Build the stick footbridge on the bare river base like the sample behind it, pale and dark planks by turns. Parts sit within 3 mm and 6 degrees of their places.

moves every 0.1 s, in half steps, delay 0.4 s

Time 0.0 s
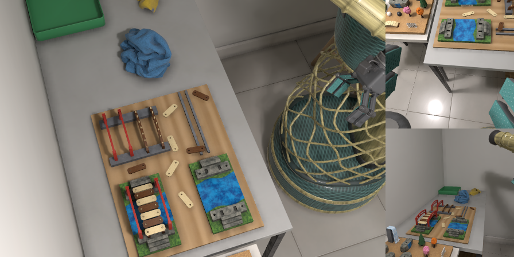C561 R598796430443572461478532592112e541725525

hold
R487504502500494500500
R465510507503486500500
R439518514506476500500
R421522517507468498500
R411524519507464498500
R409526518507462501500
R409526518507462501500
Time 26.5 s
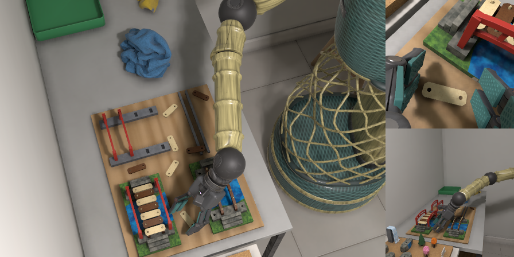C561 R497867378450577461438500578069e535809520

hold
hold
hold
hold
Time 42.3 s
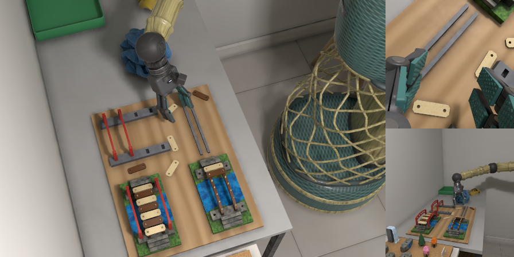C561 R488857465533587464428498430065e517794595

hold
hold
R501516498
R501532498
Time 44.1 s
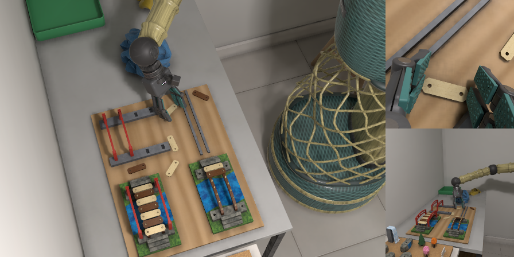C561 R485868471534588469433500426057e517798595

R503478497500502500500
R508456488500504500500
R524452460498508499500
R541462427497516497500
R548472412497520497500
R549476411497520497500
R549480411495520496500
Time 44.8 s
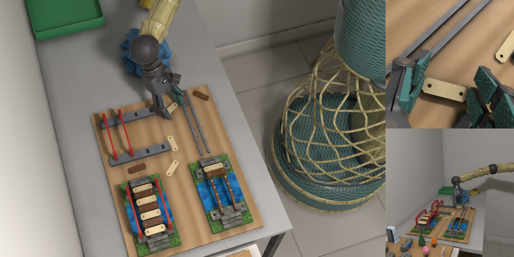C561 R485863470534588468431500427057e517795595

R551480409494520498500
R549482411494520498500
R548482412496520499500
R549482411496522499500
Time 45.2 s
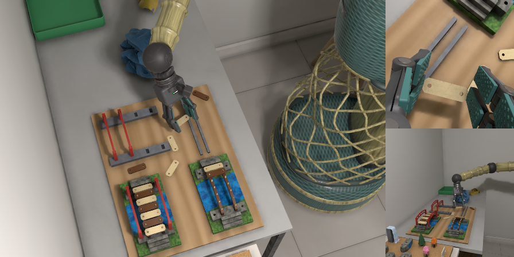C561 R495856452531587462422500437057e516792587

R549480411494522498500
R547484414494520498500
R544488420496518499500
R538492430497516500500
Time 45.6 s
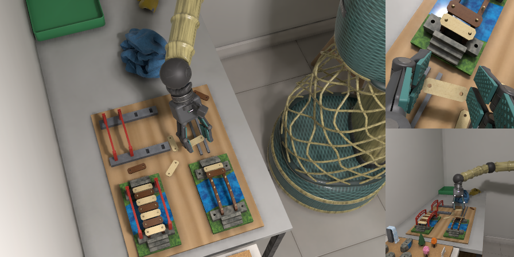C561 R506852433526585455414500449057e516790575

R532498443497514500500
R520506464497508500500
R509514484497504500500
R502510494
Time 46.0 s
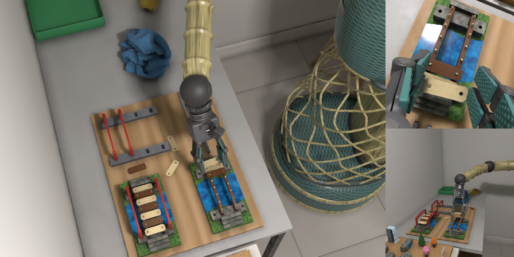C561 R516849414520583449407500463057e517786561

R501504498
hold
hold
R502500501499500502500
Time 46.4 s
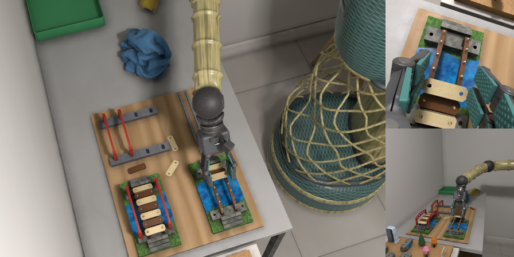C561 R521850405517583446405500470057e518786554

R502502501496500502500
R502504501
R500504500
R500506500
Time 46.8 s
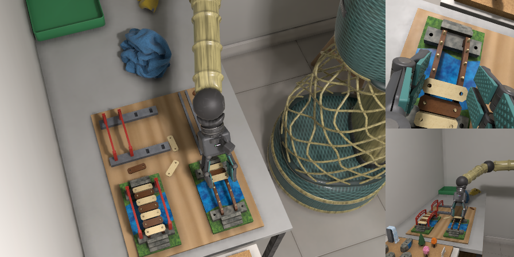C561 R521851405517582446405500470057e518786554

R501508498
R501508498
R501510498
hold
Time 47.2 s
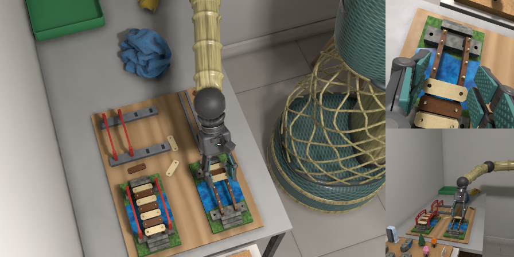C561 R521851405516582444405498470057e518787555

hold
hold
R500504500500500500510
R500504500500500500508
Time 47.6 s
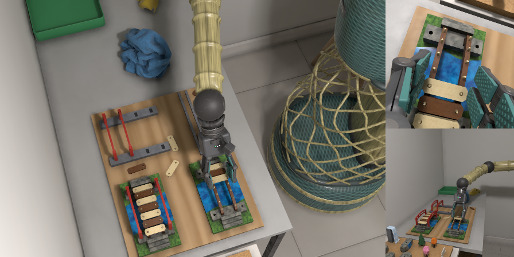C561 R521853405516582445405498470057e518788555

hold
hold
hold
hold
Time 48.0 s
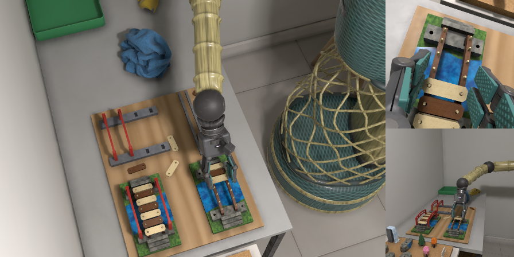C561 R521853405516582445405499470063e518788555

R494476500
R481456504502500501504
R446460512503498503500
R412478517506496502500
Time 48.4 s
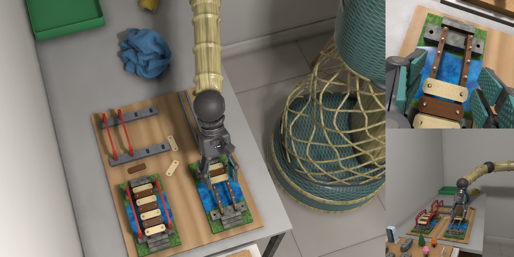C561 R521854405516582445405499470065e518788555

R393490522507496501500
R393496522507496501500
R395498522507496501500
R395498522506496502500
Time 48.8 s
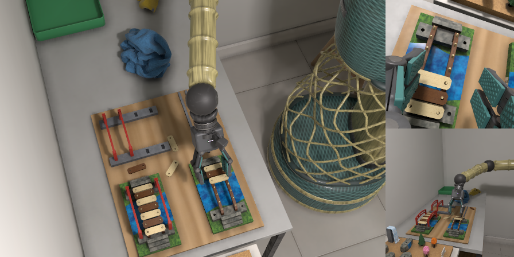C561 R516847406516582446405498469069e518785556

R394502523506496502500
R395508522506498502500
R401522518506498502500
R412538517506498502500
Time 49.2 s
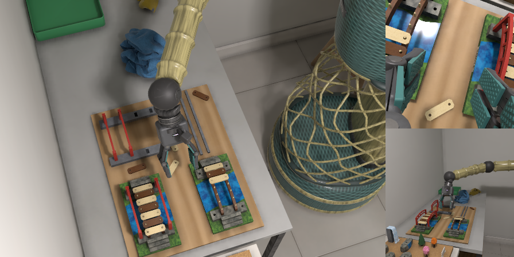C561 R489845411518585451406500465069e519787553

R437552512505498504500
R462558507
R485548503
R494534500
